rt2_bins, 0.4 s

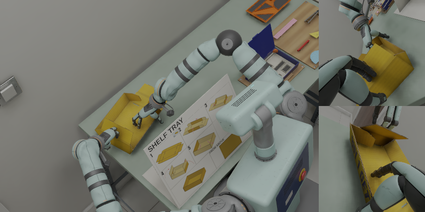R 564 -6 867, -13 0 -99, 74 67 -9, 81, tips 13 -9 104, 18 84 106, 3 95 102. L 618 158 916, 15 -20 -97, -5 98 -21, 37, tips 13 -15 104, 18 -65 106, 3 -64 105. Base. Camera -54 661 2340, 36 -43 -83, -82 -57 -6

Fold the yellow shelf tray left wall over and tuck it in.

0 128 128 128 128 128 128 28 128 128 128 128 128 128 128 128 128 127 161 125 128 128 128 139 128 128 128 127 129 127 128 128 128 128 128 128
